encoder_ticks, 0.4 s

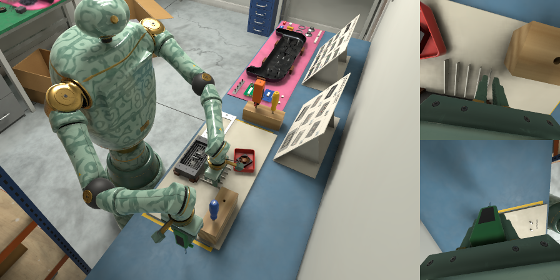R joints 62 32 -25 74 149 165 28, 563 -359 191, -1 0 -100, -100 1 1, 42. L joints 77 -9 -88 47 102 -96 86, 527 -61 52, 0 0 -100, -1 -100 0, 12. Torso joints 337. Base. Camera 803 -659 1057, -30 59 -75, 89 46 1
2757,2411,1767,2890,3745,3923,2370,42,2930,1941,1044,2580,3205,951,3030,12,337,0,0,2048

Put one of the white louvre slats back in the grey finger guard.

2759,2413,1766,2891,3745,3925,2369,32,2920,1935,1043,2563,3193,964,3016,12,337,0,0,2048
